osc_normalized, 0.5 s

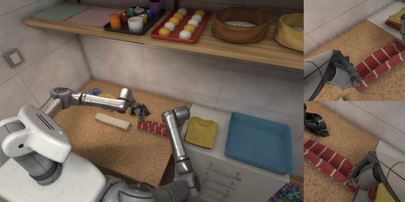R 649 -155 860, -32 16 -93, 95 10 -30, 0, tips 17 43 135, 27 55 136, 7 54 136, -11 47 60. L 651 63 875, -32 -16 -93, -95 10 31, 0, tips 16 -39 136, 26 -54 136, 6 -53 136, -11 -46 60. Base. Camera -28 -374 1806, 64 33 -69, 41 -91 -5

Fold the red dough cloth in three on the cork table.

[0.107, 0.000, -0.072, 0.003, 0.019, 0.014, 1.00, 0.000, 0.000, 0.000, 0.000, 0.000, 0.000, 0.004, -0.007, -0.003, 0.000, 0.000, 0.000, 0.127, 0.001, -0.115, -0.001, 0.015, -0.002, 1.00, 0.000, 0.000, 0.000, 0.000, 0.000, 0.000, 0.000, 0.000, 0.000, 0.000, 0.000, 0.000, 0.000, 0.000, 0.000]
